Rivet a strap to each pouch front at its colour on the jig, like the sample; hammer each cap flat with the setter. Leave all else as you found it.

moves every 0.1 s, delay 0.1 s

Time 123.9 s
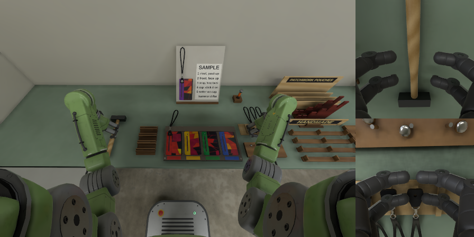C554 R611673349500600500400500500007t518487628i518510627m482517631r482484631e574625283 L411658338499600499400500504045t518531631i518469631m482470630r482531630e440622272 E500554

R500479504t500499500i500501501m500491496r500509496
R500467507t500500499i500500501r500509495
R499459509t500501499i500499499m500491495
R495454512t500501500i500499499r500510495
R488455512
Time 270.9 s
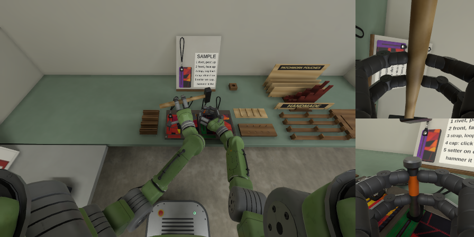C554 R539658380449499586586501551007t518487630i518510630m482510630r482487631e555625259 L503638374476502597493400500017t517518628i518485629m482483629r482515629e465640258 E500554

L500481498501500493500i495529476m495533478r495475480
L499579497494500525500i495529475m495532478r495474479
L499524499498500506500i495530476m495527481r495470478
L499420501507500473500i495529476m495531479r495473479
L499481499501500494500i495529476m495533478r495475480
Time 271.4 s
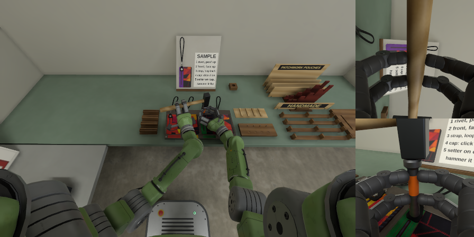C554 R539658380449499586586501551007t518487630i518510630m482510630r482487631e555625259 L503634374476501597488401498017t517518628i518486629m482482630r482514629e465640257 E500554

L499579497493500525500i495529475m495532477r495474479
L499525498498500506500i495530476m494527480r495470477
L500420500507501473500i495529475m494530478r494473478
L500481499501501493500i495529476m494532478r494474480
L499579498494500525500i495529475m494532478r494474479
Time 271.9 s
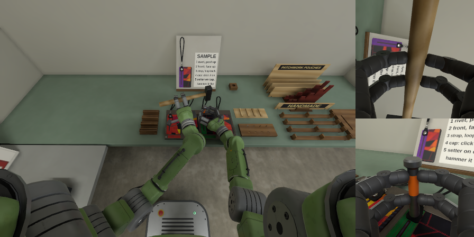C554 R539658380449499586586501551007t518487630i518510630m482510630r482487631e555625258 L503622373477501597475403495017t517518628i518485629m482483630r482515629e466638258 E500554

L499525499498500506500i495529476m494527481r494470478
L500420500506500473500i494529476m494531479r494473479
L499481499501500494500i494529476m494532478r494475480
L499579498494500525500i494529476m494532478r494474479
L499526499498500506500i494530476m494527480r494470477
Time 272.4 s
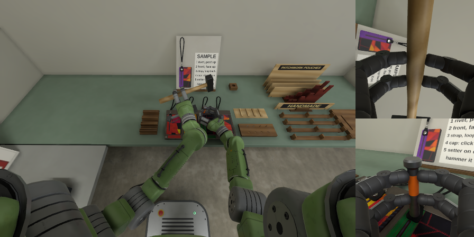C554 R539658380449499586586501551007t518487630i518510630m482510630r482487631e555625259 L503624374477501597478403496017t517518628i518485629m482486629r482518629e466639258 E500554

L500420500507500473500i494529476m494531479r494473479
L499481498501500493500i494529476m494532478r494474480
L499579497493500525500i494529475m494532477r494474479
L499525499498500506500i494530476m494527480r494470478
L500420500507500473500i494529476m494531478r494473478
